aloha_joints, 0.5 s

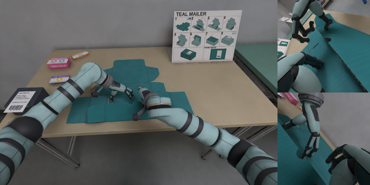R joints 43 25 -48 111 27 -89 78, 509 -14 49, 32 9 -94, 91 25 33, 33, tips 13 7 91, 13 69 92, 5 36 62. L joints 54 31 -36 75 103 -84 -24, 544 86 13, 1 -2 -100, -15 99 -2, 81, tips 14 9 103, 18 -89 104, 3 -90 105. Torso joints 252. Base. Head 0 42. Camera 131 0 527, 66 0 -75, 0 -100 0
[0.942, 0.544, -0.633, 1.303, 1.797, -1.470, -0.413, 1.00, 0.014, 0.009, 0.103, 0.018, -0.089, 0.104, 0.003, -0.090, 0.105, 0.745, 0.428, -0.830, 1.933, 0.479, -1.551, 1.368, 0.41, 0.013, 0.007, 0.091, 0.013, 0.069, 0.092, 0.005, 0.036, 0.062, 0.252, 0.000, 0.000, 0.000, -0.001, 0.734]

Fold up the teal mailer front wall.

[0.949, 0.532, -0.647, 1.274, 1.796, -1.483, -0.422, 0.86, 0.013, 0.006, 0.103, 0.018, -0.089, 0.104, 0.006, -0.081, 0.107, 0.739, 0.434, -0.844, 1.913, 0.445, -1.507, 1.368, 0.38, 0.011, 0.010, 0.091, 0.012, 0.069, 0.092, 0.005, 0.037, 0.062, 0.251, 0.000, 0.000, 0.000, -0.002, 0.734]
